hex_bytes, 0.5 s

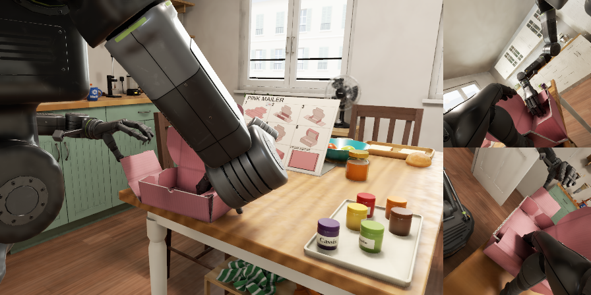R -3 336 789, 3 100 6, -89 0 46, 96, tips 15 -12 123, 21 98 126, 4 107 125, -13 107 122, -28 105 102. L -245 215 886, 71 68 -20, -61 73 31, 96, tips 16 9 123, 21 -106 124, 4 -106 126, -13 -107 121, -28 -104 102. Base. Camera 353, 0 22 97, 100 -1 0

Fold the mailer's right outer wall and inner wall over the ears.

80080080080080080000080C80B7FF7F18087F68008008008008008008008008007F1980816882810762000800800800800800800800800800800800800800800800800800800
